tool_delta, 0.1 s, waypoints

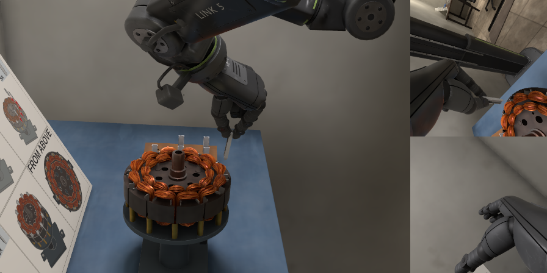R -157 183 996, -63 -12 -77, -77 -5 64, 81, tips 13 -10 103, 18 89 104, 3 90 105, -11 90 102, -24 88 86. L 56 347 687, -4 92 40, -100 -2 -7, 0, tips 12 -32 105, 14 -43 106, 5 -37 56, -8 -35 50, -18 -34 45. Base. Camera 572, 3 46 89, 100 -6 0

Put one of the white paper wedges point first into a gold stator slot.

R501499500500500500500 L509498509506500500500t501493498i501506498m500500500r500500500l500500500 B501501500
